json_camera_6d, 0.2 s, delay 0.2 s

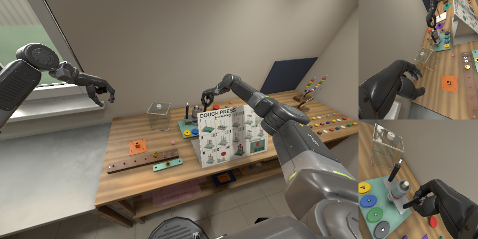R 179 -98 792, -2 72 70, -70 -51 50, 7, tips 15 36 124, 24 58 125, 6 59 125, -10 43 56, -22 42 51. L -323 -78 527, 0 74 68, -64 52 -56, 27, tips 15 -26 125, 24 -68 125, 6 -68 125, -10 -40 66, -21 -39 59. Base. Head -15 42. Camera 633, 0 -74 -68
{"right": {"position": [0.179, -0.098, 0.792], "rotation": [-0.713, 0.480, -0.512, -0.701, -0.506, 0.502], "gripper": 0.007, "thumb": [0.015, 0.036, 0.124], "index": [0.024, 0.058, 0.125], "middle": [0.006, 0.059, 0.125], "ring": [-0.010, 0.043, 0.056], "little": [-0.022, 0.042, 0.051]}, "left": {"position": [-0.323, -0.078, 0.527], "rotation": [0.768, 0.434, -0.471, -0.640, 0.521, -0.565], "gripper": 0.027, "thumb": [0.015, -0.026, 0.125], "index": [0.024, -0.068, 0.125], "middle": [0.006, -0.068, 0.125], "ring": [-0.010, -0.040, 0.066], "little": [-0.021, -0.039, 0.059]}, "base": [0.000, 0.000, 0.000], "head": [-0.261, 0.734]}

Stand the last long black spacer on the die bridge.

{"right": {"position": [0.179, -0.097, 0.794], "rotation": [-0.712, 0.480, -0.513, -0.702, -0.504, 0.503], "gripper": 0.010, "thumb": [0.015, 0.035, 0.124], "index": [0.024, 0.059, 0.125], "middle": [0.006, 0.060, 0.125], "ring": [-0.011, 0.042, 0.057], "little": [-0.021, 0.042, 0.051]}, "left": {"position": [-0.323, -0.078, 0.527], "rotation": [0.768, 0.433, -0.472, -0.640, 0.521, -0.564], "gripper": 0.027, "thumb": [0.015, -0.026, 0.125], "index": [0.024, -0.067, 0.125], "middle": [0.006, -0.068, 0.125], "ring": [-0.010, -0.040, 0.066], "little": [-0.022, -0.039, 0.059]}, "base": [0.000, 0.000, 0.000], "head": [-0.261, 0.734]}
